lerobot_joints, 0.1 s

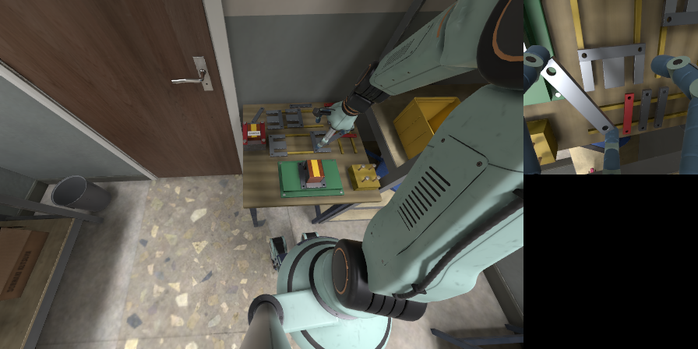R joints 17 12 120 22 31 2, 423 -96 962, 22 9 -97, 78 -61 12, 111, tips 0 -70 147, 45 26 148, -58 36 147. Torso joints 265. Base. Camera 33 202 1492, 42 -6 -91, -13 -99 0
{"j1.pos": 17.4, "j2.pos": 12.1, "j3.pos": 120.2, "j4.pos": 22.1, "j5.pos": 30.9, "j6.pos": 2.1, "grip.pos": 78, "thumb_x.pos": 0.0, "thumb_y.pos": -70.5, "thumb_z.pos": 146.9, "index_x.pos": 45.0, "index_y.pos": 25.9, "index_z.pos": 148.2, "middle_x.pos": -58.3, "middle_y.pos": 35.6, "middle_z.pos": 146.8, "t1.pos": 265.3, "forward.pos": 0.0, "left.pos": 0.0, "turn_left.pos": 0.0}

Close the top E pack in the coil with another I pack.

{"j1.pos": 13.2, "j2.pos": 10.4, "j3.pos": 121.2, "j4.pos": 21.5, "j5.pos": 32.6, "j6.pos": -2.3, "grip.pos": 68, "thumb_x.pos": 1.0, "thumb_y.pos": -59.5, "thumb_z.pos": 147.9, "index_x.pos": 44.7, "index_y.pos": 25.6, "index_z.pos": 148.2, "middle_x.pos": -48.7, "middle_y.pos": 21.1, "middle_z.pos": 147.9, "t1.pos": 265.4, "forward.pos": 0.0, "left.pos": -0.2, "turn_left.pos": 0.0}
